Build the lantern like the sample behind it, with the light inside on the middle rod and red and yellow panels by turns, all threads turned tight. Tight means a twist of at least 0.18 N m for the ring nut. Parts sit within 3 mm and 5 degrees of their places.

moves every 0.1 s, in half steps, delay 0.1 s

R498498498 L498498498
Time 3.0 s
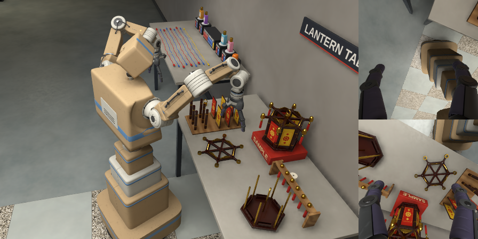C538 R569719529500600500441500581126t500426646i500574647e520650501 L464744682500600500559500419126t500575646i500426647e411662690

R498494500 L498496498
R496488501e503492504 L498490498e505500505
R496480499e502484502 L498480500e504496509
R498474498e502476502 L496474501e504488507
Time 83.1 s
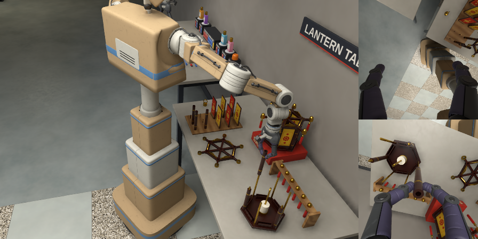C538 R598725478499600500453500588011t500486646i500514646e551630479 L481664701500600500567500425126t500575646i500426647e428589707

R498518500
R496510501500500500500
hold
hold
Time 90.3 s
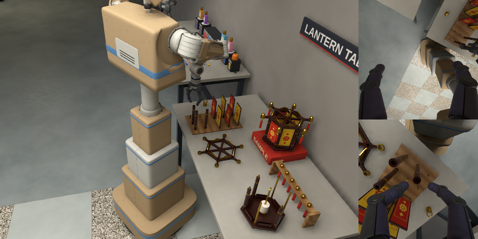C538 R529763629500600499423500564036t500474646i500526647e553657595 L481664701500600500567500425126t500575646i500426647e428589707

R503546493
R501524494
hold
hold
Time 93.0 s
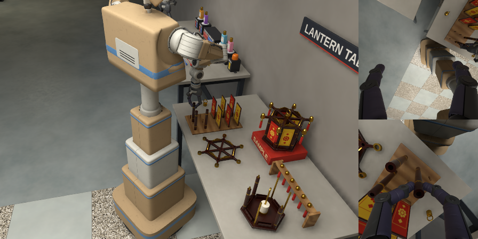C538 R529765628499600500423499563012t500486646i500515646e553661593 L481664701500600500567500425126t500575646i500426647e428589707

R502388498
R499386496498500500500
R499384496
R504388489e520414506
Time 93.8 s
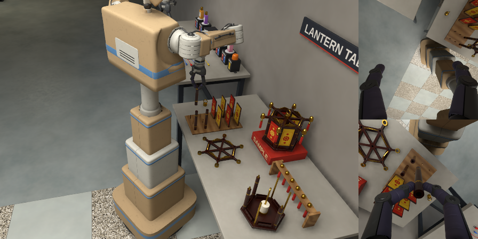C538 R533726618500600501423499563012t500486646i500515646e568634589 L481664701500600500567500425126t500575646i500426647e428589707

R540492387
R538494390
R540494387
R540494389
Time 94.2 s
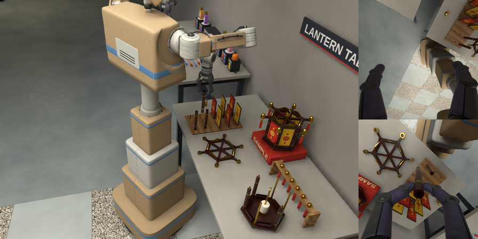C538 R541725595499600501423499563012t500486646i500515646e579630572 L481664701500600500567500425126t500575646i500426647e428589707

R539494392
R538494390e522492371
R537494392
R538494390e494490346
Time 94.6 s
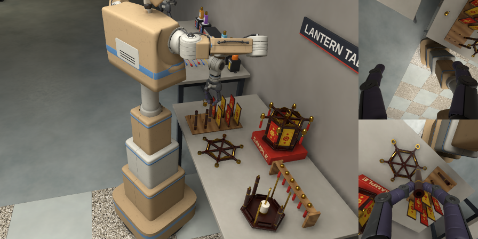C538 R549724573499600501423499563012t500486646i500515646e586629547 L481664701500600500567500425126t500575646i500426647e428589707

R540492387498500498500e477470352
R539492392e455482344
R538492396e426516330
R537496392e397542331
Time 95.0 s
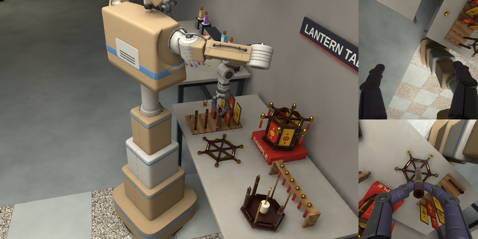C538 R558723551499600500423499563012t500486646i500515646e581626514 L481664701500600500567500425126t500575646i500426647e428589707

R536494390e387538360
R537494392e390522394
R539492394e402496420
R538492390498500498500e414478442
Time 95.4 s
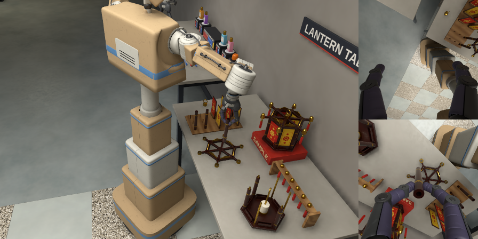C538 R565723529499600501423498563012t500486646i500515646e557633483 L481664700500600500567500425126t500575646i500426647e428589707

R540492387e432464459
R540492389e445462473
R538492396
R535492403
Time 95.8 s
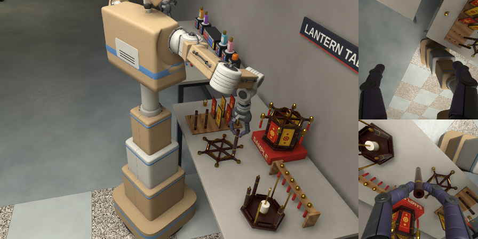C538 R574722506499600501423499563012t500486646i500515646e541627474 L481664701500600500567500425126t500575646i500426647e429589707

R528492421
R520494441
R508494470
hold
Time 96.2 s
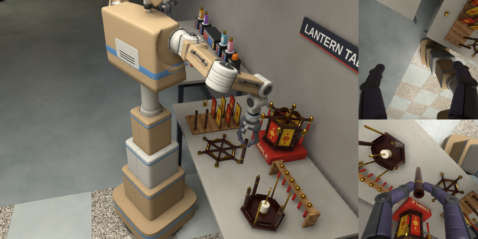C538 R580721490499600501423499563012t500486646i500515646e537625472 L481664701500600500567500425126t500575646i500426647e429589707

hold
hold
hold
R498498500
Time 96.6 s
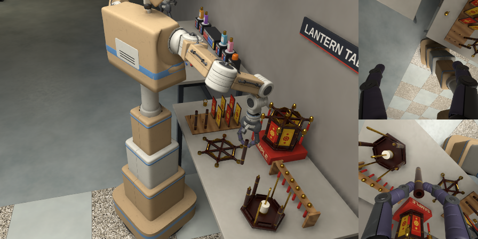C538 R579721490499600500423499563012t500486646i500515646e537625472 L481664701500600500567500425126t500575646i500426647e429589707

B499498500
B496492500
B492484500
B488476500
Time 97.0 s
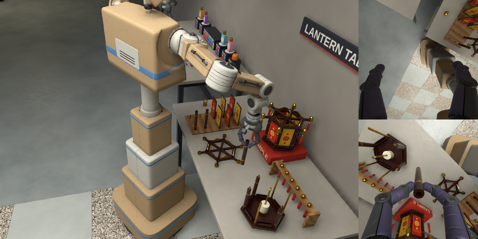C538 R580720489499600500423500563012t500486646i500515646e537625471 L482665699500600500567500425126t500575646i500426647e429589705

B485469500
B482462500
B480458500
B478455500
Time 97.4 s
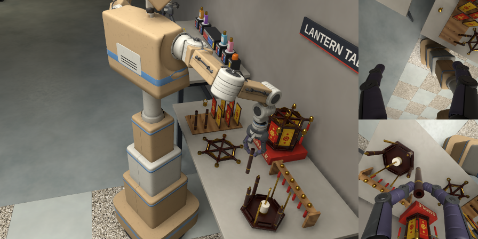C538 R584721473499600500423500563012t500486646i500515646e541625458 L486664684500600500567500425126t500575646i500426647e432589692

B477454500
B478456500
B480459499
B482463499
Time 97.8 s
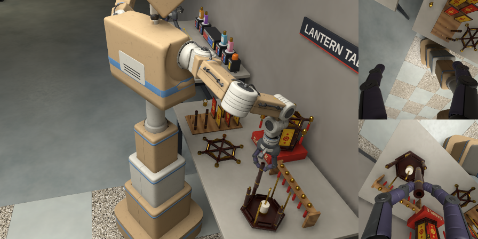C538 R590721453499600500423499563012t500486646i500515646e547625438 L492664663500600500567500425126t500575646i500426647e438589672

B485468500
B489476500
B493485500
hold
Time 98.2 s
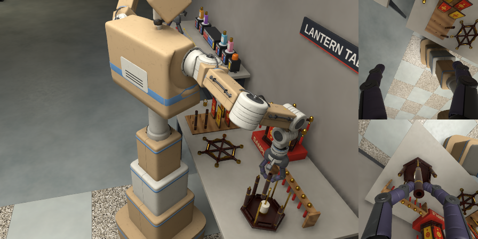C538 R594721440499600500423499563012t500486646i500515646e551625423 L496664651499600500566500425126t500575646i500426647e442589658

hold
hold
hold
hold
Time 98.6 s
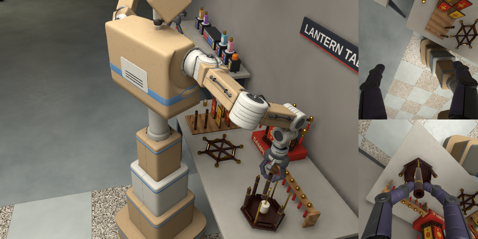C538 R594720440499600500423500563012t500486646i500515646e551625422 L495665651500600500567500425126t500575646i500426647e443589657

hold
hold
hold
hold
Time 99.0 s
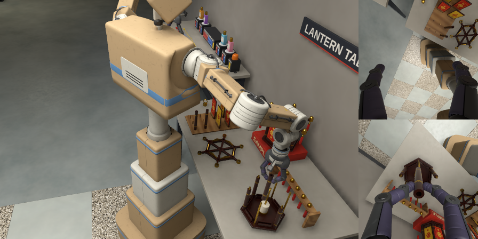C538 R594721439499600500423499563012t500486646i500515646e551625422 L496664650500600500566500425126t500575646i500426647e443589656

R496496501
hold
R496504499
R492516502
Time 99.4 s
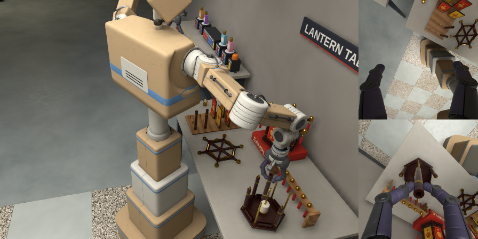C538 R594721440499600500423499563012t500486646i500515646e551625422 L496664651500600500567500425126t500575646i500426647e443589657

R490518502
R492510502500500498500
hold
R496496501
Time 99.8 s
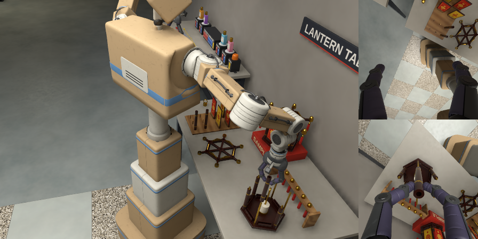C538 R593724440500600500423500563012t500486646i500515646e551625422 L496664650500600500566500425126t500575646i500426647e443589657

hold
R498502500
R498512498
R498518498
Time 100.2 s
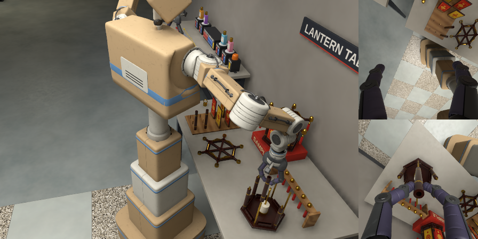C538 R593725440500600500423500563012t500486646i500515646e552625422 L496664650500600500567500425126t500575646i500426647e443589657

R498518500500500500500
R496512501
R496504501
hold
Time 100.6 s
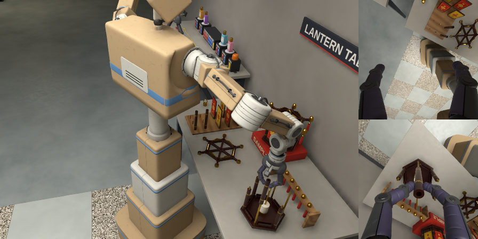C538 R593729440499600500423500563012t500486646i500515646e553626423 L496664650500600500566500425126t500575646i500426647e443589657

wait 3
R496496501
R495496503
hold
hold
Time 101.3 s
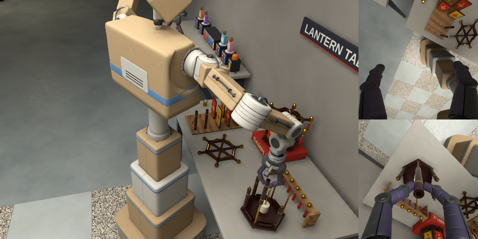C538 R593729440499600500423500563012t500486646i500515646e553626423 L496664650500600500567500425126t500575646i500426647e443589657

hold
R496516501
R496538501
R498560500
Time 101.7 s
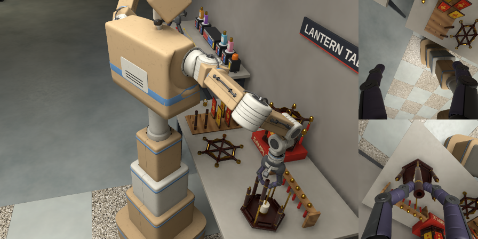C538 R592731440499600500423500563011t500486646i500515646e554627423 L496664650500600500567500425126t500575646i500426647e443589657

R498572500
R498576500
R498580500e570518543
R498582500e584520558
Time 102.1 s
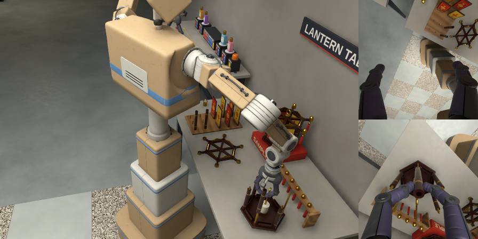C538 R593747440499600499423500564011t500486646i500514646e562630427 L496664650500600500567500425126t500575646i500426647e443589657

R496578503
R496572503
R496560503e544548554
R496546503e521544534
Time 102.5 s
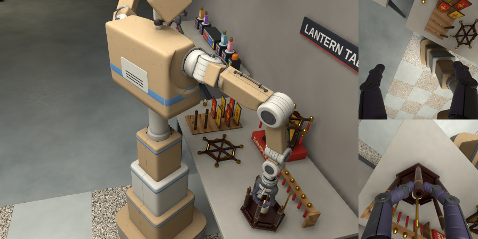C538 R593763440499600499423500563011t500486646i500514646e579637440 L496664651500600500566500425126t500575646i500426647e443589657

R495532503e511534522
R496514503
hold
hold
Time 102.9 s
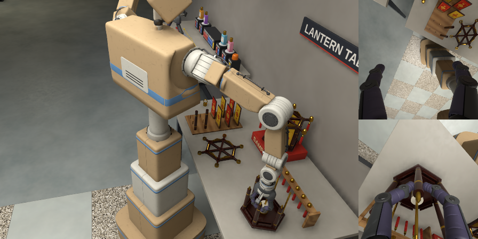C538 R592769440499600500423500563011t500486646i500514646e582643445 L496664650500600500567500425126t500575646i500426647e443589657

R498498502
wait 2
Rt500509496i500489496
Rt500503499i500496499
Rt500499500i500501500
Rt500496500i500503500
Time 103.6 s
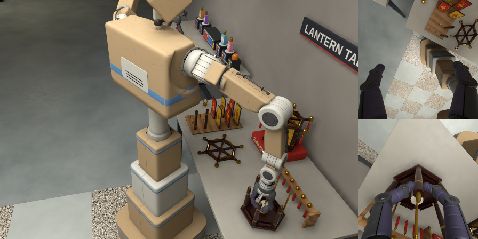C538 R593769440500600500423500563012t500486646i500515647e582644445 L496664650500600500567500425126t500575646i500426647e443589657

Rt500495500i500505500
Rt500491500i500508500
Rt500494500i500505500
hold
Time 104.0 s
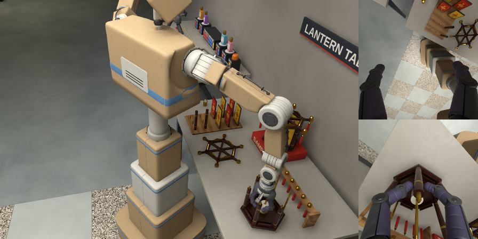C538 R593769440500600500423500563023t500480646i500520647e582644445 L496664650500600500567500425126t500575646i500426647e443589657

R498492498
R498472498
R496448501t500497500i500504500
R494420501500498500500
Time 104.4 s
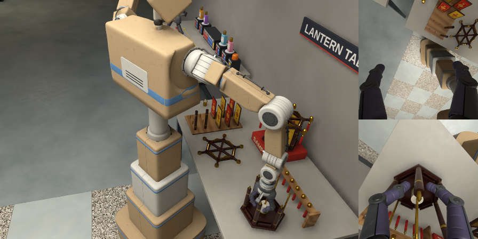C538 R593768440500600500423500563029t500477646i500522647e581642444 L496664650500600500567500425126t500575646i500426647e443589657

R495400503500494500500e442430437 Le506500499
R494388511500484502500
R495388524500476502500
R492398551500470500500
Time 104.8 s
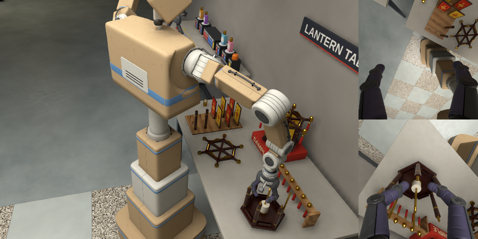C538 R592749441500600499420500559035t500474646i500526647e570628432 L496664650499600500567500425126t500575646i500426647e443589657

R486414572500468500500
R484440591500468502500
R482464602500472502500
R479482613500474502500
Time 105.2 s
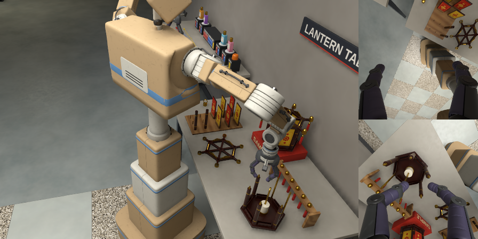C538 R590732455500600500409500541036t500474646i500526647e564621428 L496664651500600500567500425126t500575646i500426647e443589656

R477494615500476500500
R475500614500476500500
R472504612500476500500
R470506612500476500500
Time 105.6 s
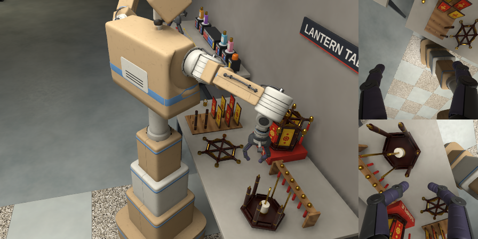C538 R586730478500600499403500524036t500474646i500526647e575629436 L496664650500600500566500425126t500575646i500426647e443589656

R470510610500476500500e571550597
R467512607500478502500
R467514607500476500500
R463518606502476500500e544538622
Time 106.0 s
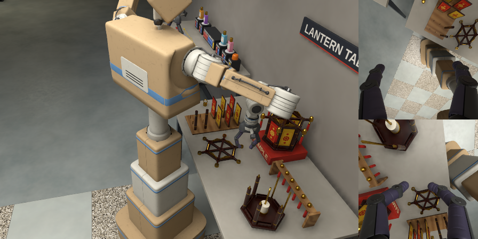C538 R581732501500600499400500507036t500474646i500526647e590639455 L496664651500600500567500425126t500575646i500426647e443589657

R459520605502476500500e536526631
R459522605500476500500e525516640
R456524603500476500500e511514641
R456526601500476500500e494522630
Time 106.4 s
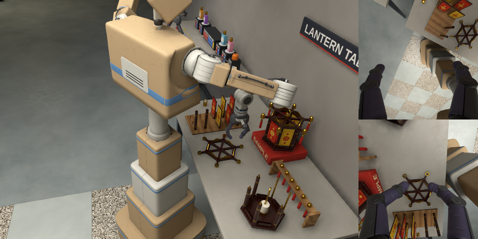C538 R574737523500600499401500489036t500474646i500526647e598646482 L496664651500600500567500425126t500575646i500426647e443589656

R454530602502476500500e480530621
R451532600502476500500e470532612
R450534594502476500500e460530604
R450536592502476500500
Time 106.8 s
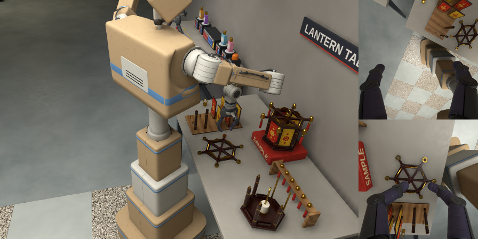C538 R565744545500600499404500473036t500474646i500526647e594651508 L496664651500600500567500425126t500575646i500426647e443589656

R450538592502476500500
R449538590502476502500
R453534587502478500500
R463526569502484500500
